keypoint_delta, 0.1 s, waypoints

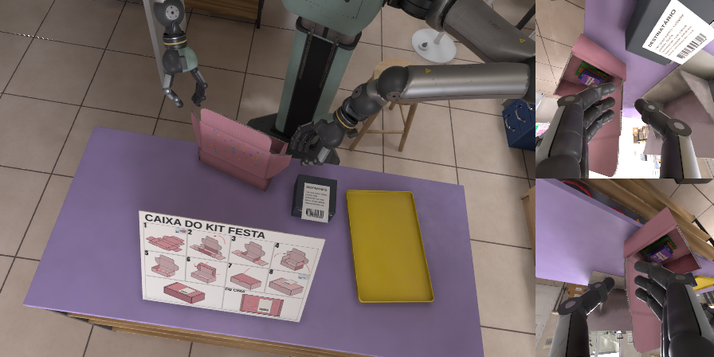R -136 883 675, 18 84 -51, 92 5 39, 28, tips 0 -24 145, 23 22 146, 0 22 147, -23 22 146. L 186 884 521, -50 85 -16, 22 -5 -97, 28, tips 0 24 145, 23 -22 147, 0 -22 147, -23 -22 146. Base. Camera 1899, 9 89 44, 99 -10 0

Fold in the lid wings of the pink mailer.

R512519465505500503496499499t500503500i500499500m500498500r500499500 L462519491500500503501500493t500497500i500502500m500502500r500501500 B500501500
